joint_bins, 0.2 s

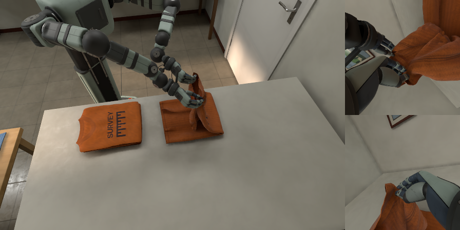R joints 101 -6 32 68 20 42 62, 719 13 1031, 67 65 -36, 70 -71 0, 1, tips 13 34 103, 17 48 105, 2 47 105, -11 44 103. L joints 81 26 83 99 31 74 -127, 620 103 1027, 64 64 -43, -71 71 1, 0, tips 15 -38 102, 18 -51 106, 1 -47 105, -11 -42 102. Torso joints 824. Base. Camera 915 -471 1701, -32 43 -84, 82 57 -2

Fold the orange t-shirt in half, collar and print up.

132 125 133 119 133 117 126 0 128 128 128 128 128 128 128 128 128 128 128 128 126 134 145 128 136 122 119 0 128 128 128 128 128 128 128 128 128 128 128 128 127 128 128 128
